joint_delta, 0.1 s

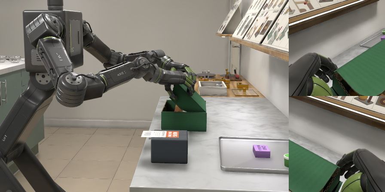R joints 37 43 -49 112 26 -42 55, 542 -93 146, 33 44 -83, 89 16 43, 43, tips 15 18 125, 21 76 125, 4 76 125, -12 76 122, -27 78 110. L joints 35 49 -41 105 56 -34 23, 550 148 145, 27 -46 -84, -85 30 -43, 46, tips 15 -14 125, 21 -76 125, 4 -75 125, -12 -75 121, -28 -78 109. Torso joints 434. Base. Camera 571 -1745 415, -10 98 -17, 99 11 0

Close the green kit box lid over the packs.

R483499497505466507495499t502500500i500499500m500499500r500500500l500500500 L483514506518479512503499t501499500i500500500m500501500r500502500l500502500 B500500500
